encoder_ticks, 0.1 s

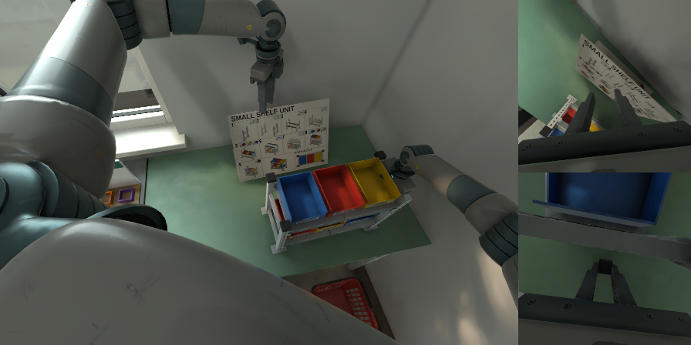R joints 58 21 -85 50 -110 66 81, 700 -223 53, 0 0 -100, 75 66 0, 27. L joints 90 42 -101 90 -90 79 -42, 664 280 348, 1 0 -100, 100 0 1, 43. Torso joints 941. Base. Head 27 58. Camera 119 32 871, 47 24 -85, 45 -89 0
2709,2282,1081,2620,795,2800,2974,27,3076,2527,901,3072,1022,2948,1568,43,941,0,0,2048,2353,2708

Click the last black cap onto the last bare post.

2710,2284,1082,2624,796,2803,2975,0,3076,2527,901,3072,1022,2948,1568,43,941,0,0,2048,2352,2708
